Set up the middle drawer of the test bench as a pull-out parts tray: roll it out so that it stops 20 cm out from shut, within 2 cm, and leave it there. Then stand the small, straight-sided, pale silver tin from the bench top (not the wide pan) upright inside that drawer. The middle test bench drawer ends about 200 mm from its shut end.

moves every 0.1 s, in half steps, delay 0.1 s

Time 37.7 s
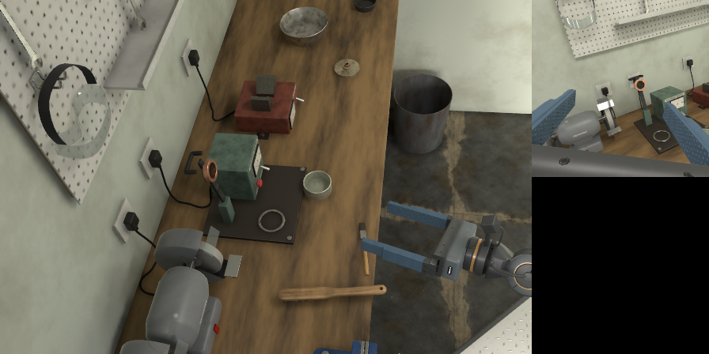C552 R516742408412506547546538580128e661683413

hold
R503508507502500497500
R508518519503500490500
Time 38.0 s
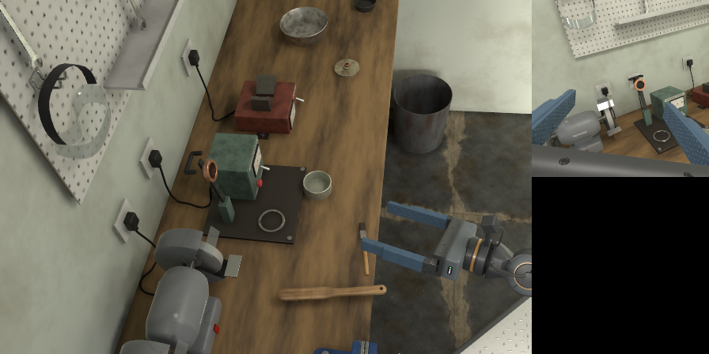C552 R516743409412507547546537581128e661683413

R517536538507500481500
R525554555509500473497
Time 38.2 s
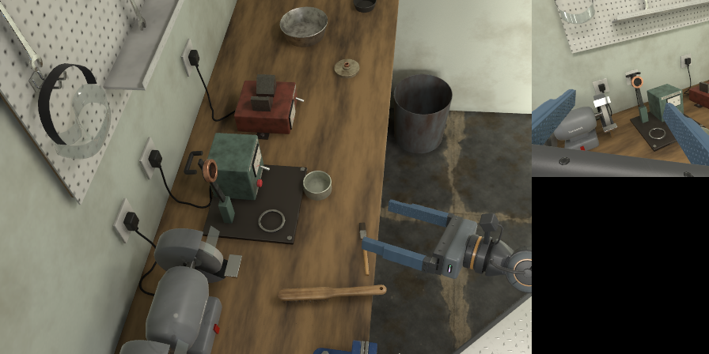C552 R518746412413512547548532581128e663683414

R531568568511498467500
R534576575510498464495
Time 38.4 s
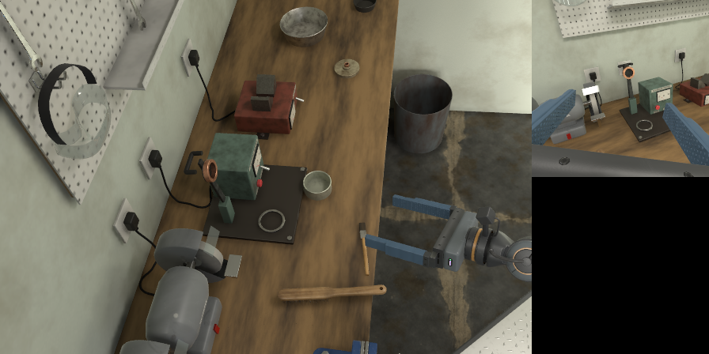C552 R521753419414520547551523583128e666683415

R537580578508498463500
R537580578507500462500
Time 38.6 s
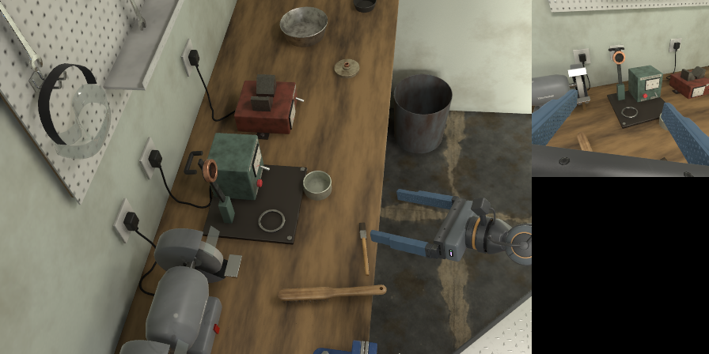C552 R526764430418532547553511584123e669683416

R539578579506500464500
R536580580503498464500
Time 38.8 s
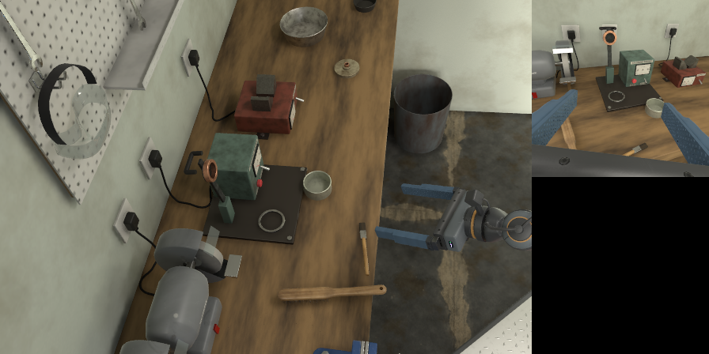C552 R529770436422540548553504584123e671683416

R536580580502498466500
R537580578501498468497
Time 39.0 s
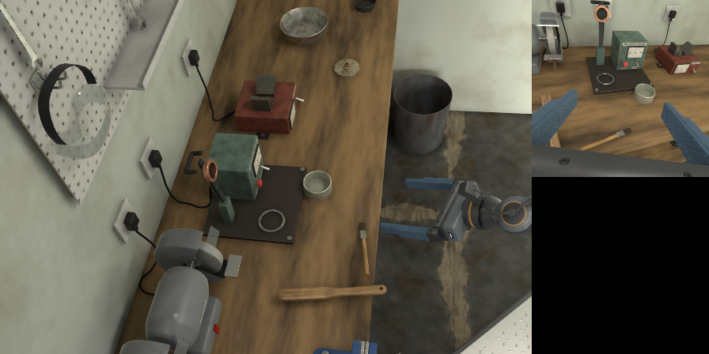C552 R533779445426549547552497585123e671683416

R536580580498498468500
R536578580497498470500
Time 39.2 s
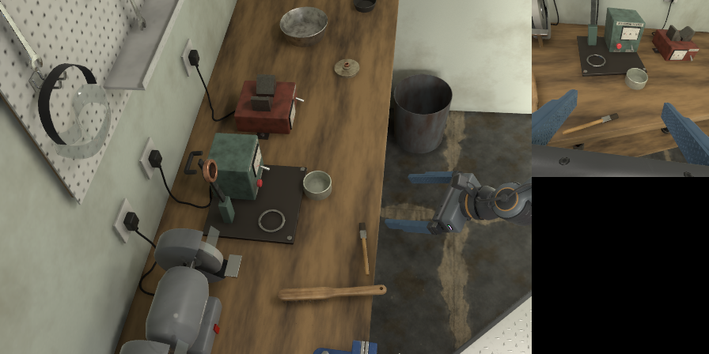C552 R537788453432557546551491586123e669683415

R534578579493496473500
R532580578491496476500
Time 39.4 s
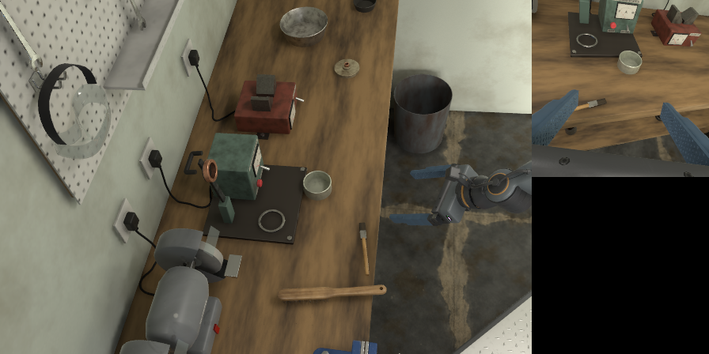C552 R541796461438565543548488587120e665683416

R531578580492496479500
R531578580491496480500
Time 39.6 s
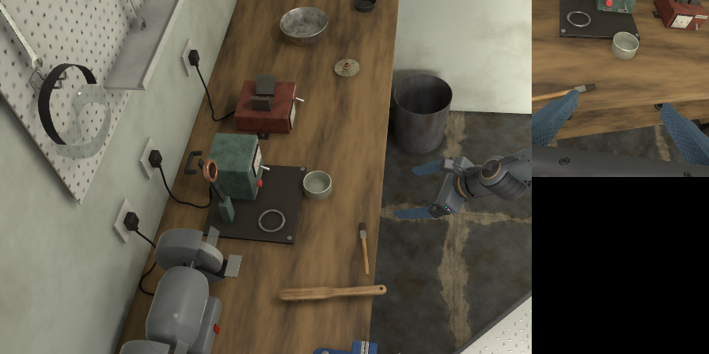C552 R545807472443573539545488589120e660683418

R530576579489496484500
R528578578488496486500
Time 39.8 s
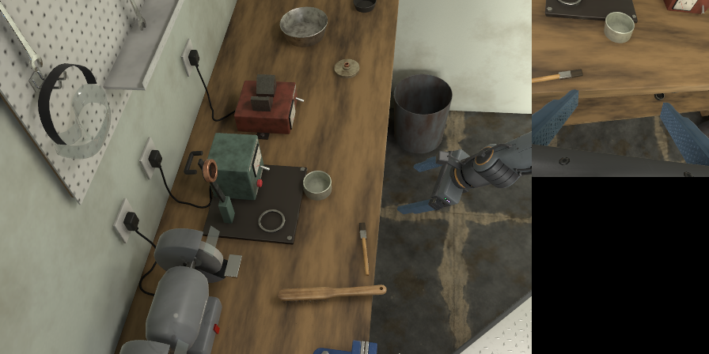C552 R547813478446576536543489590120e654684421

R526578577487496490500
R521574578487496494500
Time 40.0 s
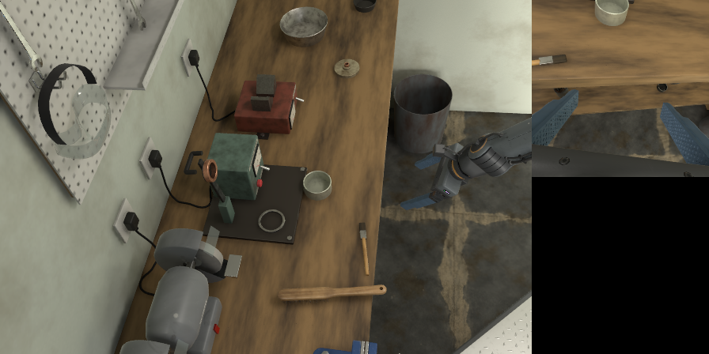C552 R551823489449581529540493591120e647686428

R517576580488494497500
R513574580490494501500
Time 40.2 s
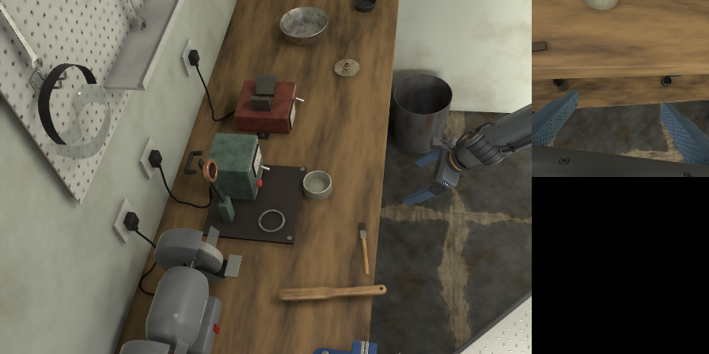C552 R552830495449582525539496592120e640689436

R507570581492492505500
R503568584493492508500
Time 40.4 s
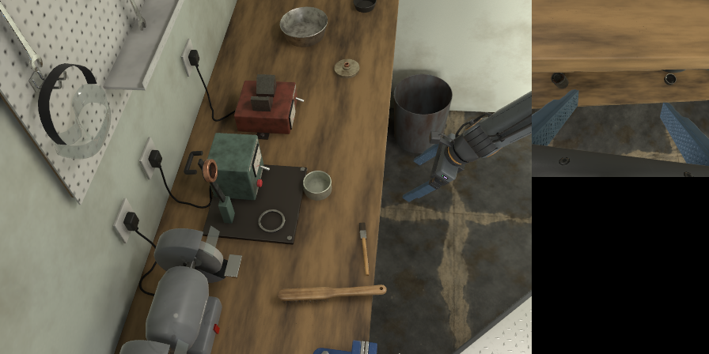C552 R553837504447582520536500593120e635693446

R498570585496492511500
R492568584499490513500
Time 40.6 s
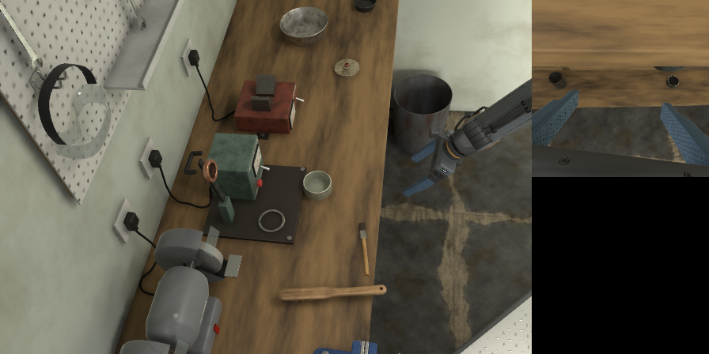C552 R553845513443581517533503594120e630699458

R487566583502490515500
R484564584505490519500
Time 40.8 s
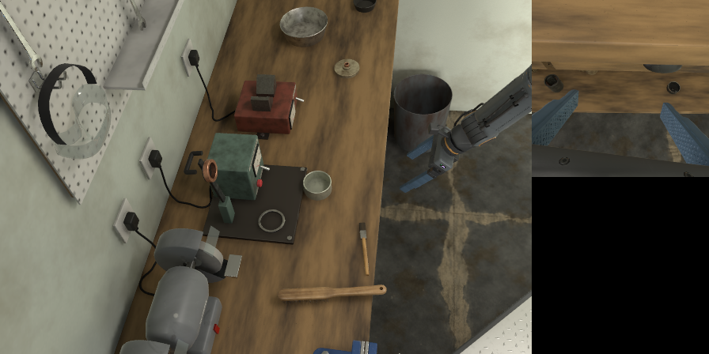C552 R552852522438578514528505596120e627706469

R483564583508490521500
R484562581511490521500
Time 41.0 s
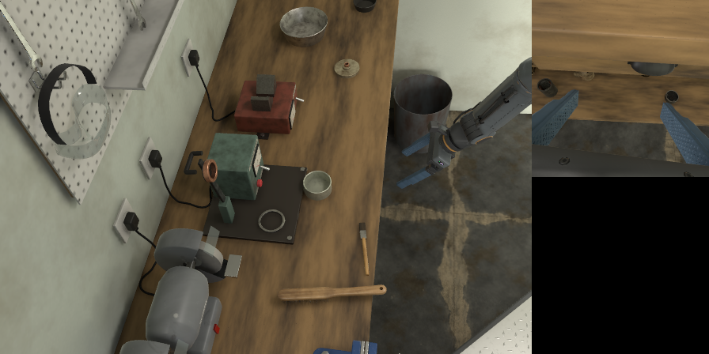C552 R550860531432572513524505597120e625715479

R486548566511492516500
R490534548509496512500
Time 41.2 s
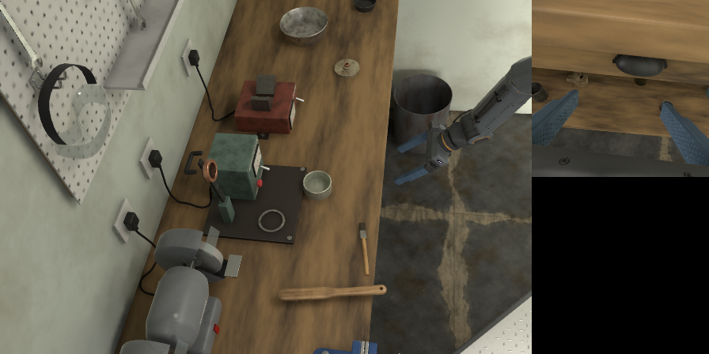C552 R549865538427567514520502598120e625724487

R493518526506498509500
hold
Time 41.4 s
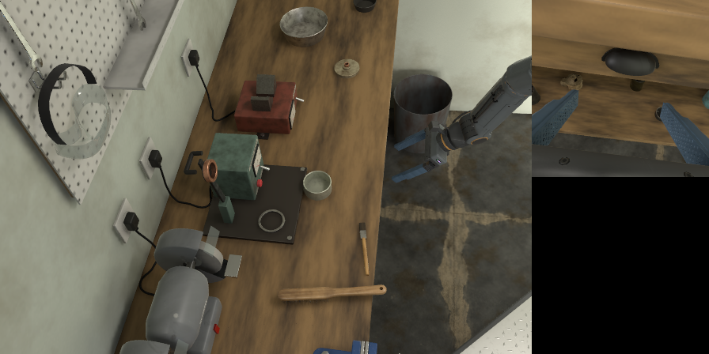C552 R548868542425565514519500598120e624727490

hold
hold
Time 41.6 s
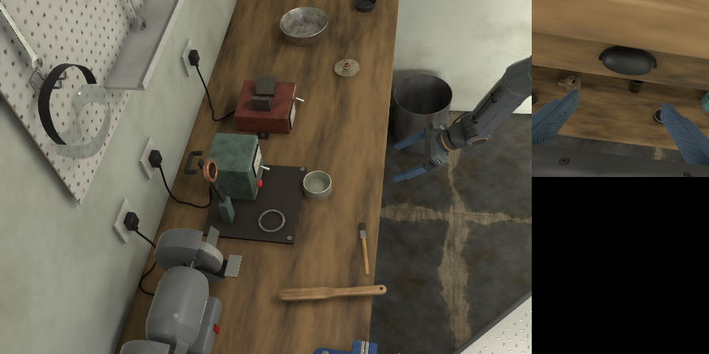C552 R548868542425564515519500598120e624728491

R497500501
R488500504
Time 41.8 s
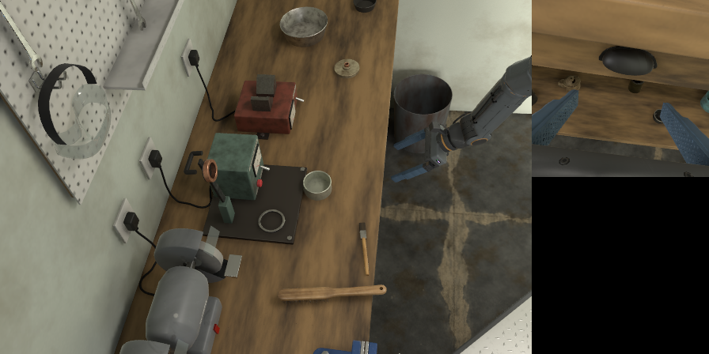C552 R548868542425564515519500598120e624728491

R475500506
R459502510
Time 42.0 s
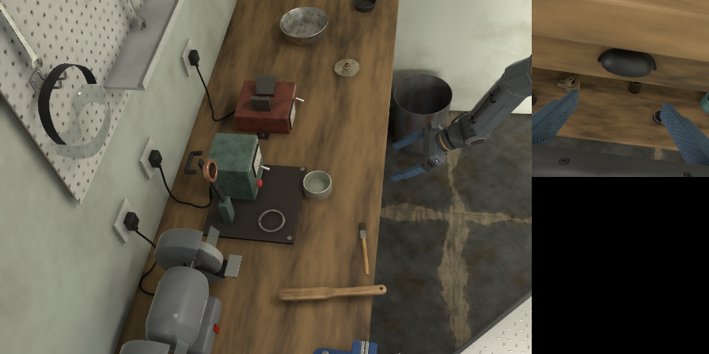C552 R546868543425564515519500598120e623728490

R447502515
R447502515
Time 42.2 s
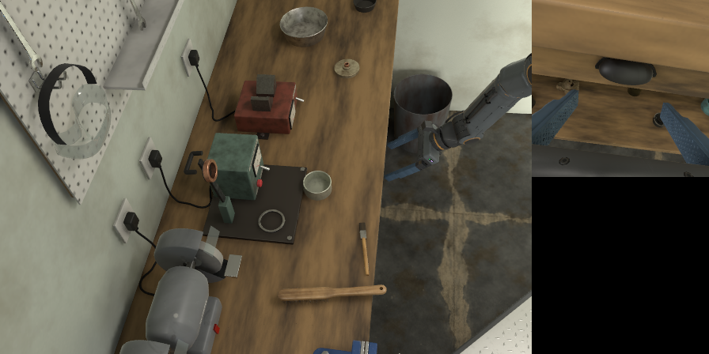C552 R539868545425564515519500598120e620730490

R454498510500500500460
R464500506500500500460
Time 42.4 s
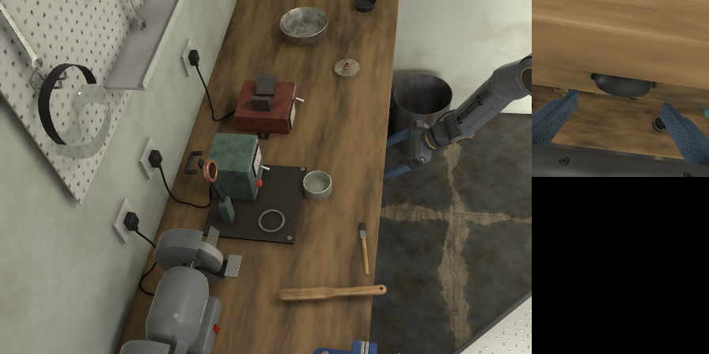C552 R534868546425564514519500598120e618732490

R474500505500500500460
R485500502
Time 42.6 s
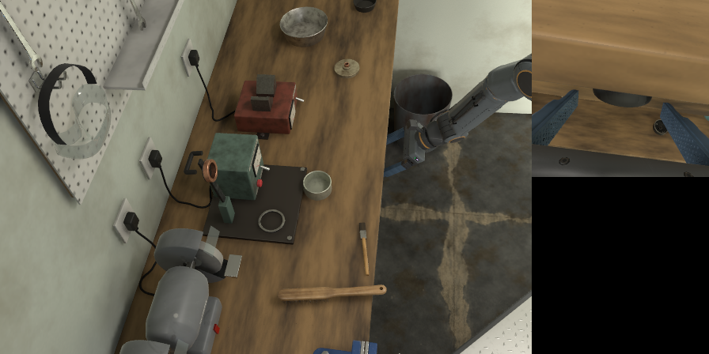C552 R532868546425564515519500598120e616733490

hold
R500498500500500500477
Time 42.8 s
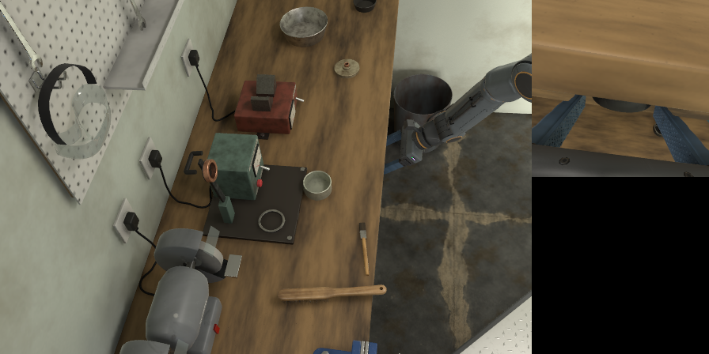C552 R531868547425564515519500598092e616733490

R501498498500500500500
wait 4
R515498495
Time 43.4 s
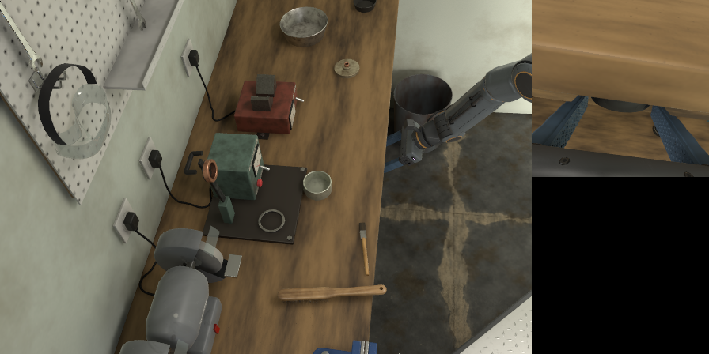C552 R531868547425565515519500598092e616733490

R530498493499500497500
R557498487
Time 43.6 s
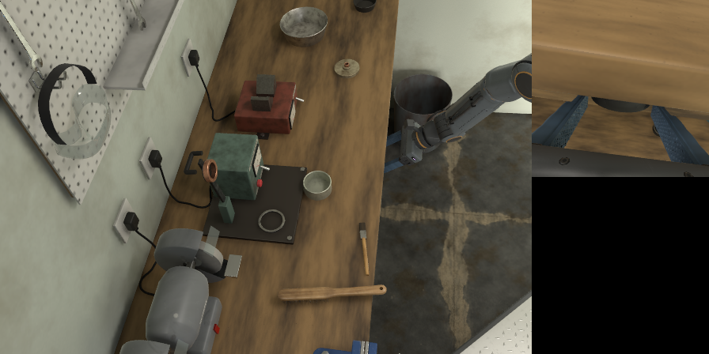C552 R532868546425565515519500598092e617732490

R579498482500500493500
R595498478499500490500
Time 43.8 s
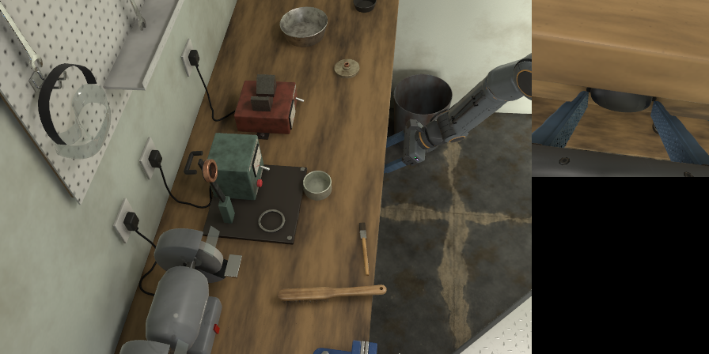C552 R537868545425565515519500598092e620730490

R594498480497500489500
R596498481498500492500
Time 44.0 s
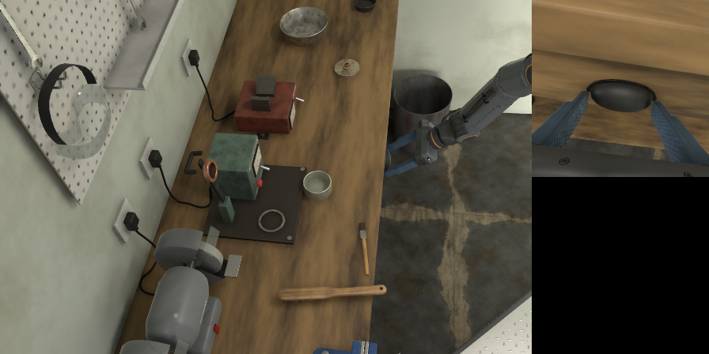C552 R549868543428568514519500598092e625727490

R594498480498500492500
R594498480497500489500
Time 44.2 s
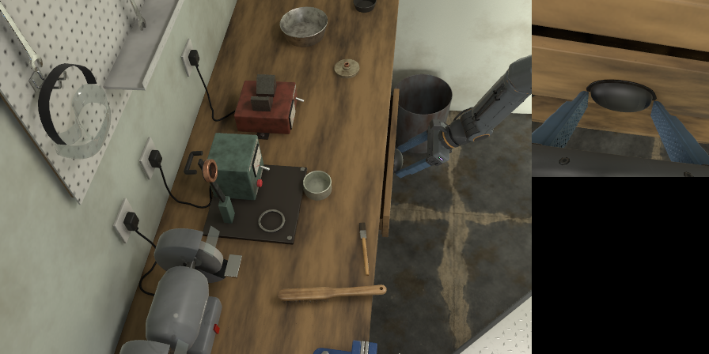C552 R559868541430570514519500598092e629724490

R594498480497500489500
R587496480498500492500
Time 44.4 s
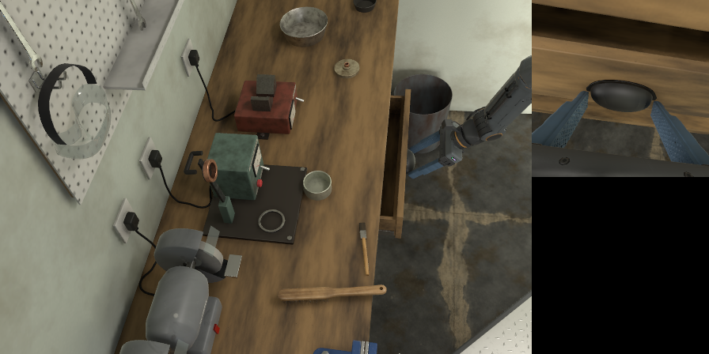C552 R566868540432572513519500598092e634721490

R579496482498500492500
R558496486
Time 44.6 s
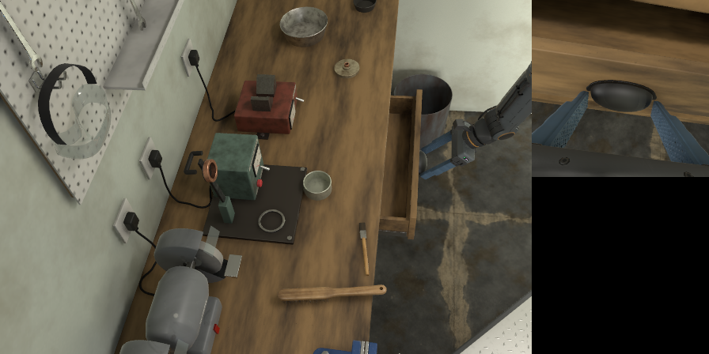C552 R576868538434574513519500598092e638719489

R542496488499500495500
R524496491
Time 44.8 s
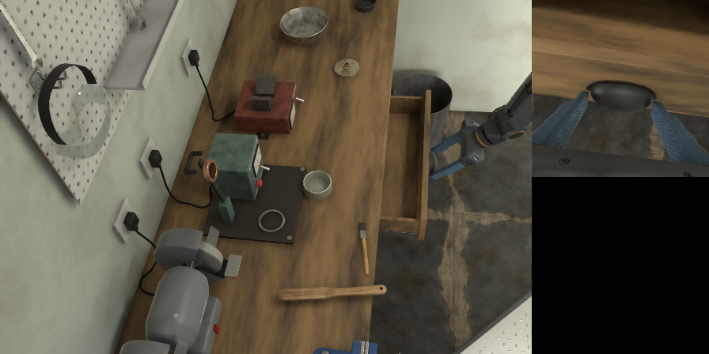C552 R580868537435575513519500598092e640718489

hold
hold
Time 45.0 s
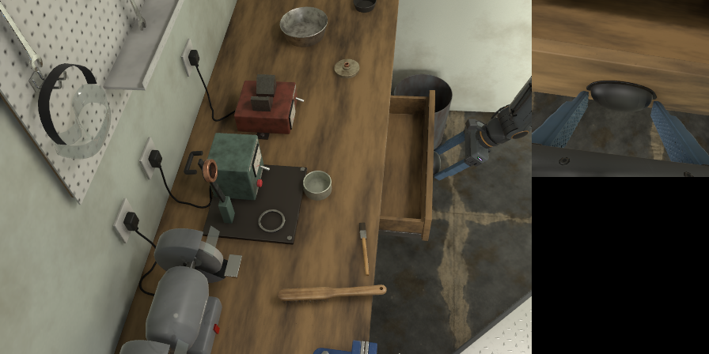C552 R581868537436575513519500598092e640717489

R506496494500500500526
hold
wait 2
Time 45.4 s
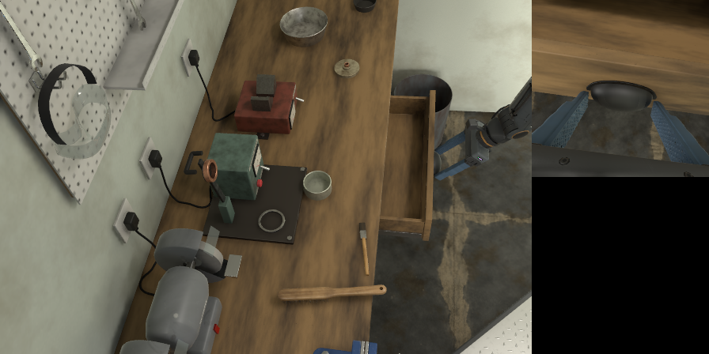C552 R581868537436575513519500598092e640717489

hold
hold
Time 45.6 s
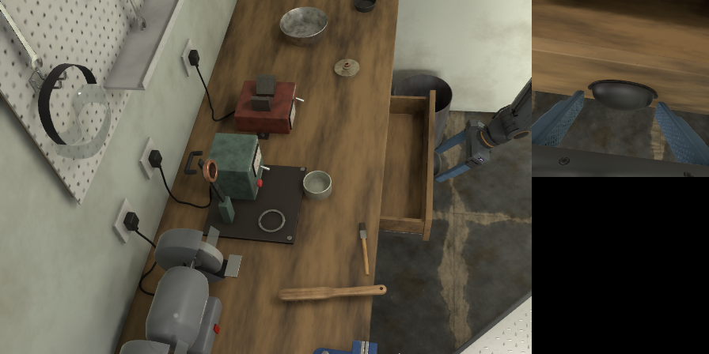C552 R581868536436575513519500598118e641717488

R500498500
R504484500
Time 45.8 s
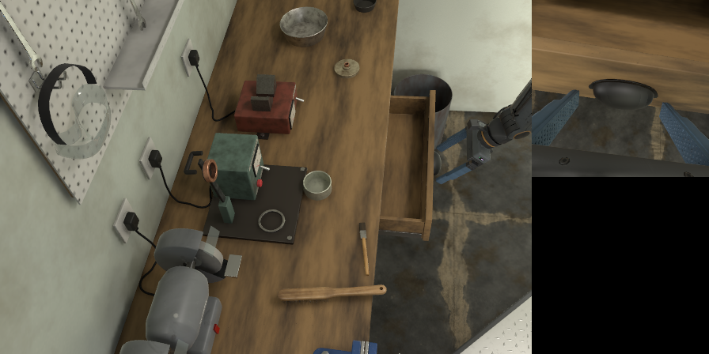C552 R582867536436575513519500598118e641717488

R510464499
R514438497
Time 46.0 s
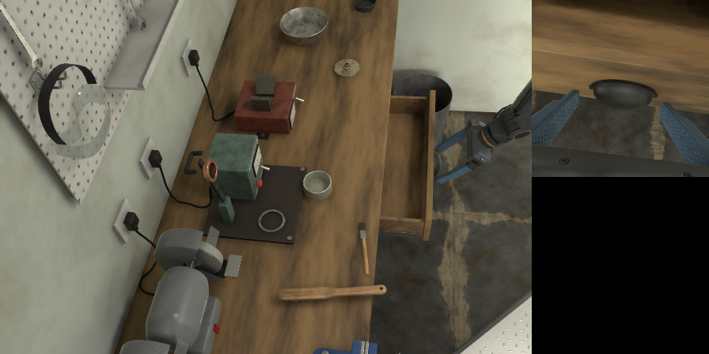C552 R583864536436575513519500598118e642714486

R515418495
R506404490499500497500
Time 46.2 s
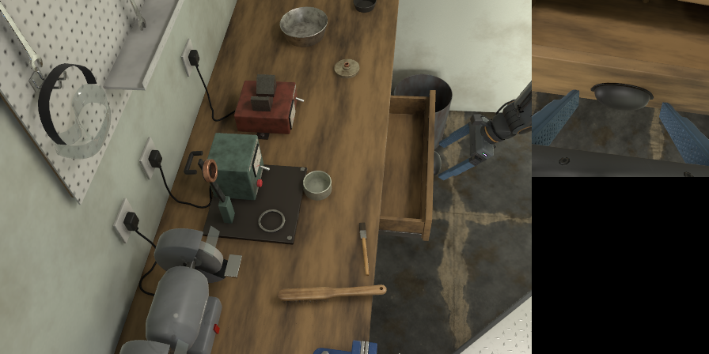C552 R584858536436575513519500598118e645708480

R494400487498500496500
R478400482499500495500
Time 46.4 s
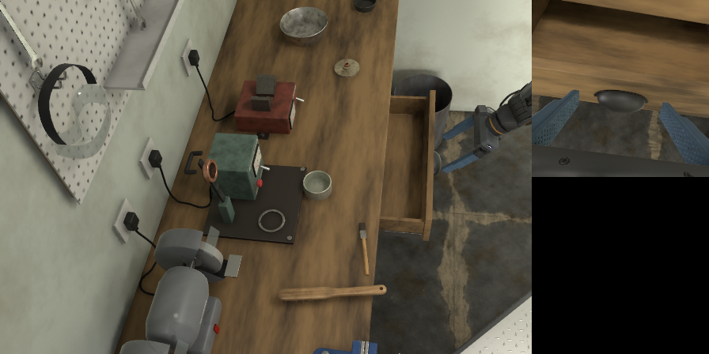C552 R584847535436576513520500598118e647701472

R466408479499500495500
R443420470499498495500
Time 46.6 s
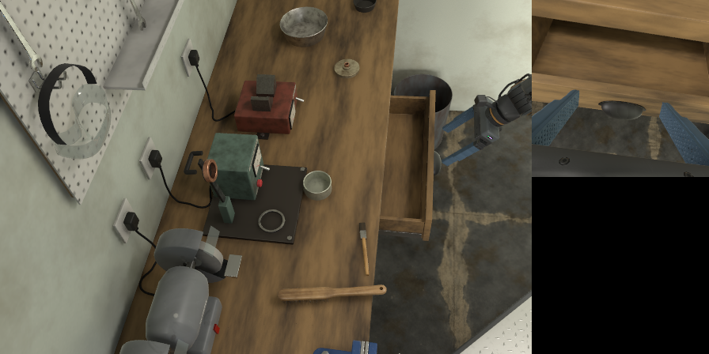C552 R580834532438578513520500598118e648696463

R427434466499500495500
R416452461498500496500
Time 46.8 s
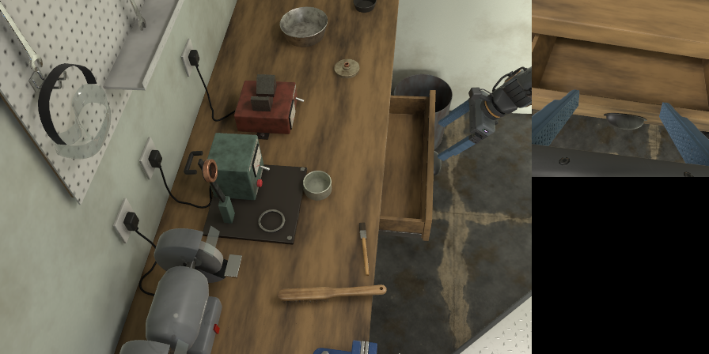C552 R575829530440579512519500598118e647693456

R410462460498500496500
R405474459
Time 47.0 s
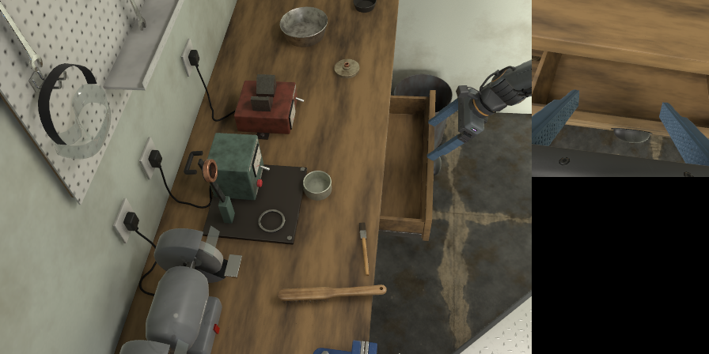C552 R566824525441580512520500598118e644692452

R405480459499500497497
R405486459499500497497
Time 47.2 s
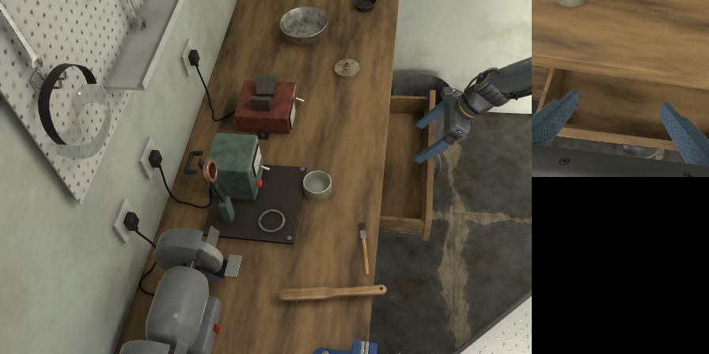C552 R553821520442581512520500598118e640692450

R404486458499498497497
R404488458499498497500
